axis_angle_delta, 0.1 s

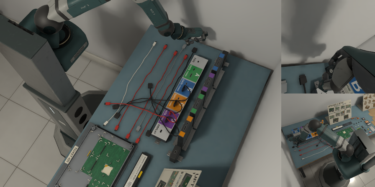R 489 -461 102, 14 -20 -97, 68 -69 24, 18, tips 17 24 107, 17 70 108, 7 43 74. Base. Camera -397 -819 1431, 34 30 -89, 55 -84 -7

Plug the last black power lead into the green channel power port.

position: -0.1 0.2 -1.0; rotation: 0.65 -0.38 -0.66 5.7; gripper: 1.8; thumb: 0.0 0.0 0.0; index: 0.0 0.0 0.0; middle: 0.0 0.1 0.0
